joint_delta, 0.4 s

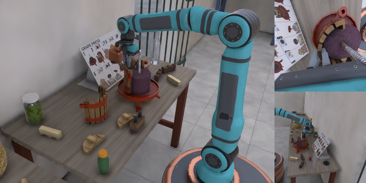R joints -8 1 106 0 73 -100, 654 82 186, 0 0 -100, -95 -31 0, 12. Camera -298 899 837, 61 -58 -55, -67 -74 4

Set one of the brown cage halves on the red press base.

R502496507503500493488
